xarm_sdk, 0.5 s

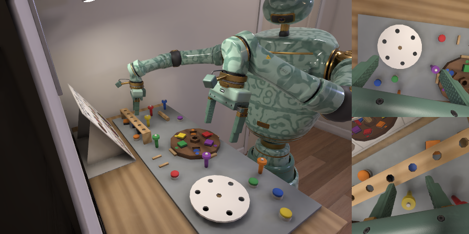R 520 -498 109, 13 -6 -99, -42 -91 0, 54. L 592 72 254, 22 -7 -97, -31 -95 0, 110. Base. Camera 1019 376 550, -59 -67 -45, -73 68 -5
right.set_servo_cartesian([520.3, -497.9, 108.8, -180.0, -8.5, -25.1])
right.set_gripper_position(415)
left.set_servo_cartesian([591.7, 72.1, 254.4, 179.9, -13.1, -18.0])
left.set_gripper_position(850)
base.move(0.0, 0.0, 0.0)

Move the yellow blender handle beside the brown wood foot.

right.set_servo_cartesian([482.4, -458.8, 109.6, -179.9, 0.2, -24.8])
left.set_servo_cartesian([591.4, 72.6, 254.6, 179.9, -13.1, -18.0])
base.move(-0.1, 0.0, 0.0)
